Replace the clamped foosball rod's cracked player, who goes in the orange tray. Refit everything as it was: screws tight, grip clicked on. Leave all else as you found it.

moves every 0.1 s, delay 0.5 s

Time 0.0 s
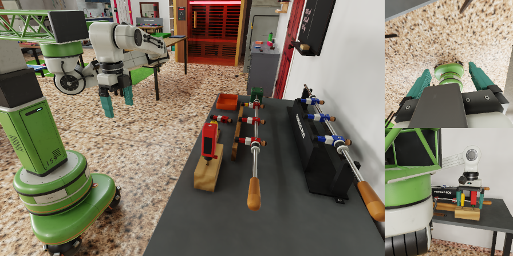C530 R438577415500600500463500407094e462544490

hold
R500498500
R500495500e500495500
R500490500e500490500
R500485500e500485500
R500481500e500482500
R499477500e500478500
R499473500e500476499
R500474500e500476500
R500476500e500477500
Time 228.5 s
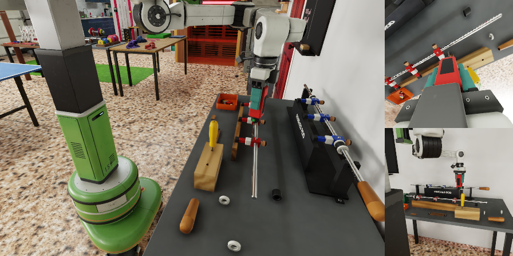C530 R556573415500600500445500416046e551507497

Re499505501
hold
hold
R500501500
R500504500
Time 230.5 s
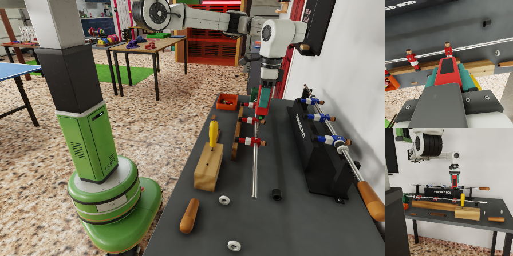C530 R564575424499600500473500404046e547515505

hold
hold
R500507500
hold
hold
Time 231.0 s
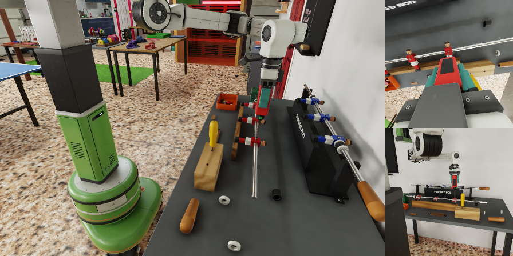C530 R564576424499600500473500404046e547515505

R500507500
hold
hold
R500507500
hold
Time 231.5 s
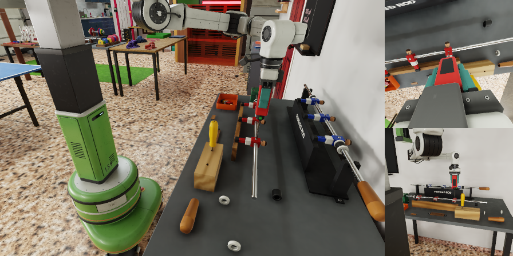C530 R564576424499600500473500404046e547515505

hold
R500507500
hold
hold
hold
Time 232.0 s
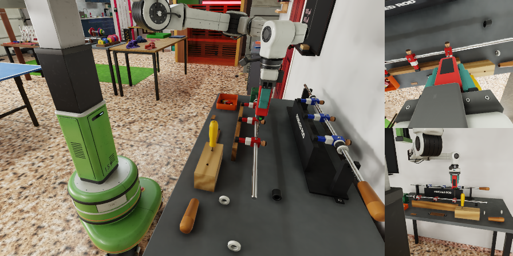C530 R564576424499600500473500404046e547516505

hold
hold
R500507500
hold
hold
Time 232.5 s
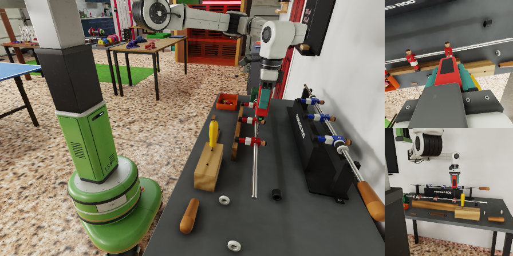C530 R564576424499600500473500404046e547516505

hold
hold
hold
hold
hold
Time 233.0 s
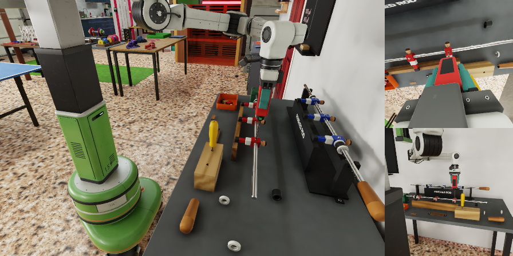C530 R564576424499600500474500403046e547516505

hold
R500503500
R500498500
R500490501
R500483503
R503481512
R506480522
R509491533
R511501540e480512528
R512501546e476513531
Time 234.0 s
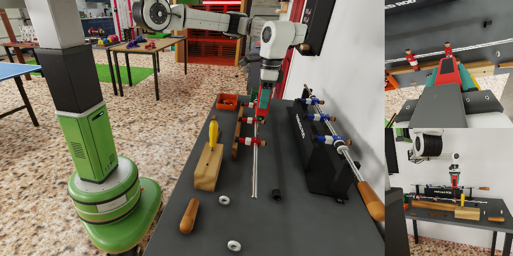C530 R564576424499600500474500404046e546516506

R513501548e475505531
R513501549e475497530
R512501547
R511500541
R509500533e484505514
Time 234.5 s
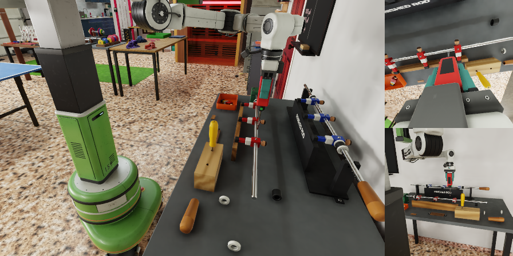C530 R567571437499600500472500404046e540515515

R506500522e489506509
R503500513
R502499506
hold
R500498500
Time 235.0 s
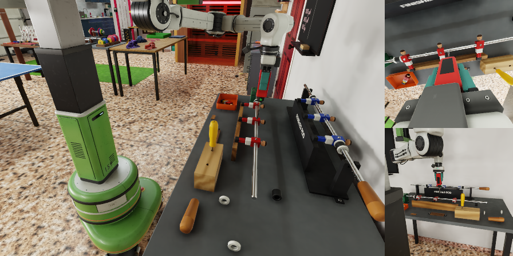C530 R574572462499600500473500404046e528516530

hold
hold
hold
R499502499
R499504499
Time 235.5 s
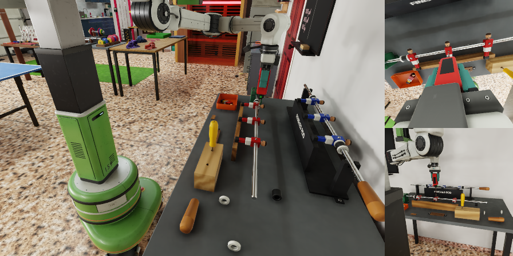C530 R576573469499600500473500404046e524518533

R500505500
R500504500
R500505500
R500505500
R500505500
R500507500
hold
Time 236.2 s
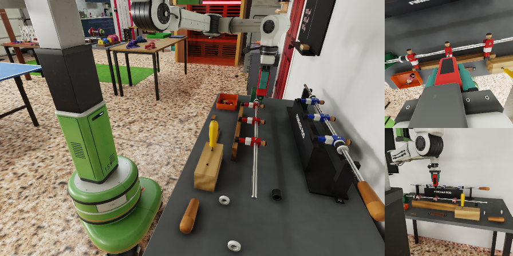C530 R576574469499600500473500404046e524519533

hold
hold
hold
hold
R500507500
